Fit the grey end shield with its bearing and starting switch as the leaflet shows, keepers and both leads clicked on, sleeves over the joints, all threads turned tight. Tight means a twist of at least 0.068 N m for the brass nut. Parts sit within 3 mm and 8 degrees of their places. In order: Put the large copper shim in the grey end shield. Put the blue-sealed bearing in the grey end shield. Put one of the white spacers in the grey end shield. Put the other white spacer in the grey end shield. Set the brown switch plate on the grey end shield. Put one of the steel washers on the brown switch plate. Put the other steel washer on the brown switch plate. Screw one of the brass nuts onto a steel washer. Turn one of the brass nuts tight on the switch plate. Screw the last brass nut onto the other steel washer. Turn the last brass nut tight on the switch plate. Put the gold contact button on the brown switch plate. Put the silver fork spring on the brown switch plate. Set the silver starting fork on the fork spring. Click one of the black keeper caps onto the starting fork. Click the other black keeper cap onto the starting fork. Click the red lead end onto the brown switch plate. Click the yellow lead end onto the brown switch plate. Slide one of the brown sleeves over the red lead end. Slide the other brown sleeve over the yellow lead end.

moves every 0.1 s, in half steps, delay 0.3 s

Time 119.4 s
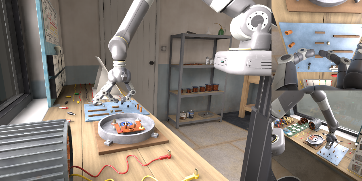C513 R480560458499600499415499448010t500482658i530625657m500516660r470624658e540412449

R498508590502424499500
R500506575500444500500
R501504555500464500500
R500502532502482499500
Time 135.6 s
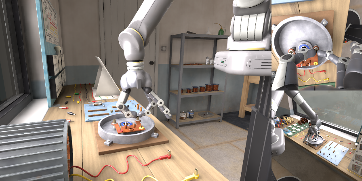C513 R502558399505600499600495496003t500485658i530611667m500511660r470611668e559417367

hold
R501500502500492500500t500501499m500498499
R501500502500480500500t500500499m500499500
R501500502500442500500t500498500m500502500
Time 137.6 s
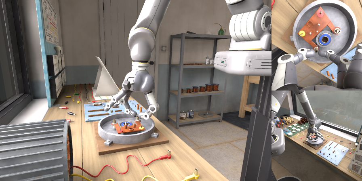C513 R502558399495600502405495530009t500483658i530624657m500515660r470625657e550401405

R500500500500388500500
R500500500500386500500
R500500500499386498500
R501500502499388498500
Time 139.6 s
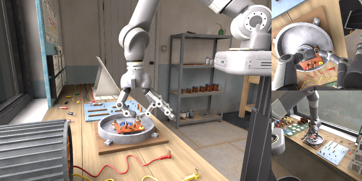C513 R502558399505600500599495485007t500483658i530625657m500514660r470625657e539411445

R501500502500534500500t500501498i500497503m500496497r500496503
R500502500500580500500i500493506r500493506
R500500500500604500500t500502499m500495498r500493506
R500500500500610500500r500494505
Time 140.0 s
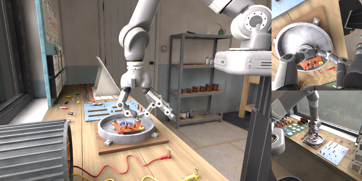C513 R502558399505600499597495474003t500486658i530624657m500512661r470624657e540410444

R500500500500610500500i500495504r500492506
R500500500500610500500
R498500501500610500500i500496503
R498500501500612500500
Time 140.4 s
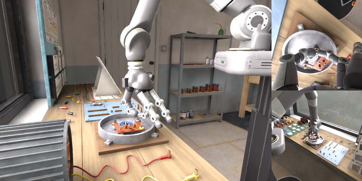C513 R502558399503600496555495417003t500486658i530618663m500512661r470617663e542406437

R498500501500614500500
R500500500500614500500i500498501r500498501
R501500502500614500500
R499502503500616500500
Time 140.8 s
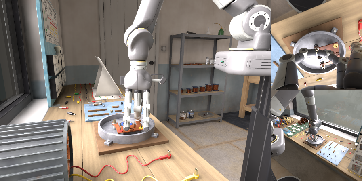C513 R502558398499600495472495404003t500486658i530613666m500512661r470612667e545403427

R501502502502614499500i500498501
R501500502502614499500
R500500500500616500500
R500500500501614502500
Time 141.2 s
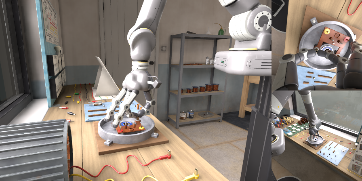C513 R502558399495600498407495463003t500486658i530612667m500511661r470610668e548401414

R500500500503614501500
R500502500502614499500e517512431
R500502500500614500500
R500502500501614502500
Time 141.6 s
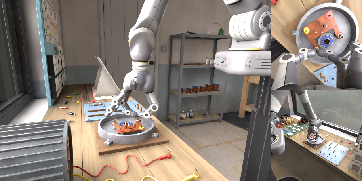C513 R502558399496600502413495549002t500485659i530610668m500511661r470610668e551402400

R500502500501614502500
R500502500502612499500
R498502501502612499500
R499502503501614502500
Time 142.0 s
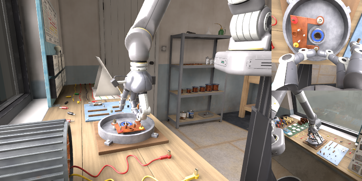C513 R502558399500600505496495600002t500485659i530610668m500511661r470610668e555405387

R501502502501614502500
R501502502502614499500
R501502502501614497500
R500502500500614500500
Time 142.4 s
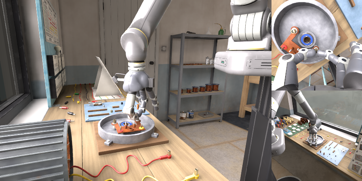C513 R502558399503600504567495574003t500485659i530610668m500511661r470610668e557411376

R500502500500592500500
R501502502500544500500
R500502500500510500500
hold
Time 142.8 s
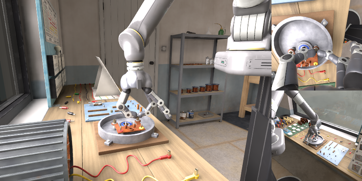C513 R502558399505600500600495496003t500485658i530610668m500511661r470610668e559418367

hold
R501500502500492500500t500502499m500498499
R501500502500480500500t500501500m500499500
R501502502500444500500t500499500m500502500
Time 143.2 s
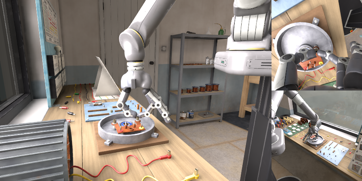C513 R502558399505600499599495484003t500485658i530610668m500511661r470610668e559418366

R501502502500404500500t500497500m500503500
R501500502500388500500t500497500m500504500
R500500500500386500500
R500500500500386500500t500498500
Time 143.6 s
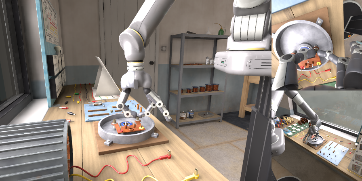C513 R502558399505600501599495516004t500485659i530610668m500512661r470610668e558415371

R500500500500386500500t500499500i500501499m500501500r500501499
R500498500500386500500t500501500i500508495r500508495
R500498500500386500500i500511492r500511492
R500500500500386500500t500501499i500511492m500500499r500511492
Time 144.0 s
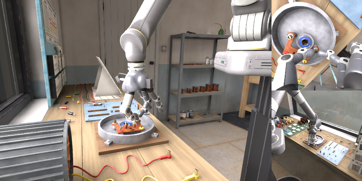C513 R502558399503600505549495587010t500482659i530610668m500515661r470610668e556409380

R500500500499388498500i500507494r500507494
R500500500499388498500
R501498502500386500500i500502498
R501498502500386500500i500504496r500504496
